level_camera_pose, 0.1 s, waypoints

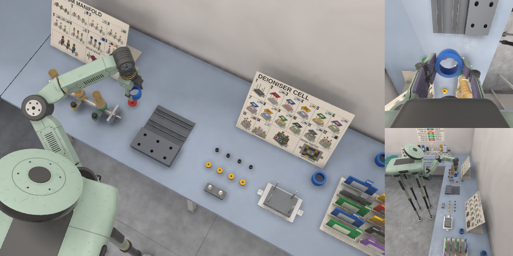R -272 1557 842, 1 100 0, -46 1 -89, 55. Base. Camera 1771, -2 92 40, 100 2 0
R432889460501600500454501411055 B500500500

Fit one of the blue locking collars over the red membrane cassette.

R412887467500600500480500402045
